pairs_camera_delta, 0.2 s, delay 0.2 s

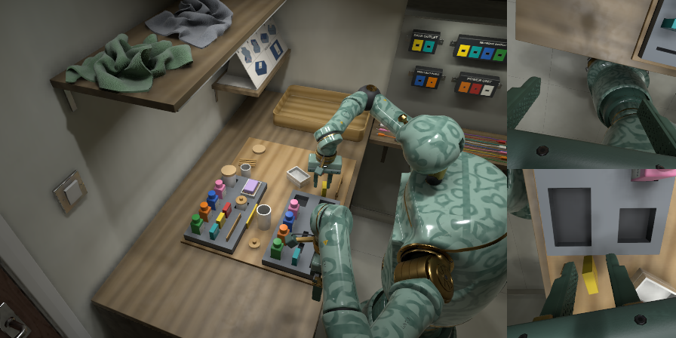R 245 54 1325, 3 75 66, -99 -8 14, 33. L 174 269 931, 3 74 67, 37 -63 68, 110. Base. Camera 1058, -3 -74 -67

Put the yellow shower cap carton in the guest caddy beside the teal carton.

R: position x=+21 y=-16 z=+50 rotation rx=+0.7 ry=-1.4 rz=-2.0 | L: position x=+0 y=+0 z=+0 rotation rx=-0.1 ry=+0.0 rz=+0.0 | base forward=+0 left=+0 turn_left=+0.0
